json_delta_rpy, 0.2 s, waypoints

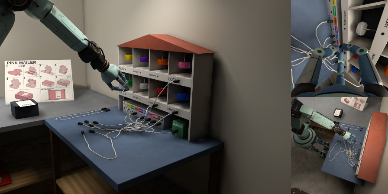R 624 58 194, 70 2 -71, 60 -55 58, 10, tips 0 -9 146, 13 8 146, -9 11 146. Base. Camera -17 -975 454, 58 78 -24, 80 -59 1

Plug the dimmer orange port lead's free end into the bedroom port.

{"arm": {"position": {"x": 10.1, "y": -25.3, "z": 24.6}, "rotation": {"roll": 2.4, "pitch": 4.6, "yaw": -9.8}, "grip": 0.00, "thumb": {"thumb_x": 0.0, "thumb_y": 11.0, "thumb_z": -5.6}, "index": {"index_x": 0.6, "index_y": 0.5, "index_z": 0.0}, "middle": {"middle_x": 10.3, "middle_y": -16.1, "middle_z": -9.0}}}
